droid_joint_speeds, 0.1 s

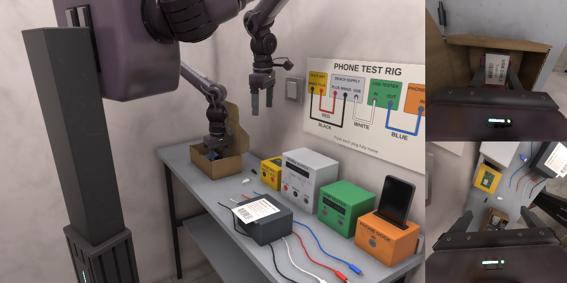R joints 117 30 -127 106 -62 16 -118, 468 -144 296, 0 0 -100, -98 -18 0, 110. L joints 75 10 -123 73 -52 -4 -135, 455 58 41, 0 0 -100, -93 36 0, 47. Torso joints 940. Base. Camera -369 -681 546, 69 64 -35, 67 -74 -5

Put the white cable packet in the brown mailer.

[-0.01, -0.01, 0.00, -0.02, 0.00, 0.01, -0.01, 0.00, -0.02, -0.01, -0.01, -0.03, 0.01, 0.01, -0.01, 0.44, -0.001, 0.000, 0.000, 0.00]
